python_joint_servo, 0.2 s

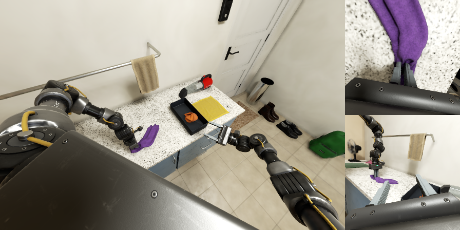R joints 41 14 -48 43 -63 48 157, 539 -10 442, 0 100 9, 93 -3 38, 70. L joints 61 62 -121 110 -30 -30 -91, 310 399 277, 9 -6 -99, -56 -83 0, 10. Torso joints 941. Base. Head 25 52. Camera 118 32 1043, 56 26 -79, 42 -91 0
right.servo_j([0.724, 0.240, -0.840, 0.758, -1.107, 0.846, 2.746])
right.gripper.move(0.070)
left.servo_j([1.056, 1.089, -2.117, 1.921, -0.516, -0.520, -1.584])
left.gripper.move(0.010)
torso.move(0.941)
base.move(0.000, 0.000, 0.000)
head.move(0.437, 0.908)

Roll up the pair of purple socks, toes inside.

left.servo_j([1.056, 1.089, -2.117, 1.919, -0.516, -0.519, -1.585])
left.gripper.move(0.007)
head.move(0.435, 0.908)
